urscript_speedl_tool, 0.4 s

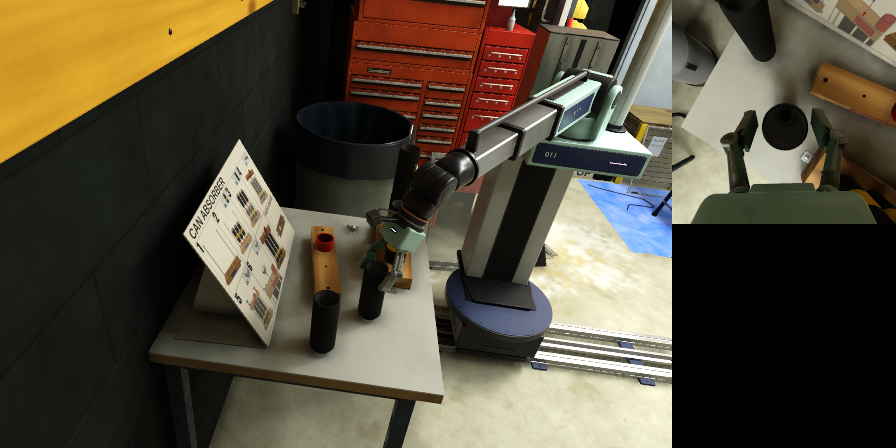R 141 614 757, -41 88 -23, -48 0 88, 69. Camera 731, 5 54 84, 100 -9 0

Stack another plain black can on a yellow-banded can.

speedl(in_tool([-0.006, 0.000, 0.011, 0.00, 0.00, 0.00]), a=5)
rq_move(179)
